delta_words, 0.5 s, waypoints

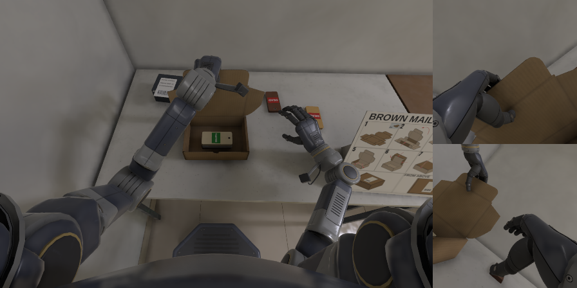R 240 544 390, -41 54 74, -26 -84 48, 83, tips 15 -2 124, 21 96 126, 4 96 125, -12 97 122, -28 97 106. L -4 439 493, 6 90 43, -13 43 -89, 43, tips 15 -19 124, 21 -76 125, 4 -77 125, -13 -78 122, -27 -80 109. Base. Head 0 60. Camera 681, 0 87 50, 100 0 0

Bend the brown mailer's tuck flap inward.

R right 0 open 1t500500500i500500500m500500500r500500500l500500500 L right 1 down 26 away 9 tipaway 1 open 3t500502500i500499500m500499500r500500500l500500500 B500500500 E500500
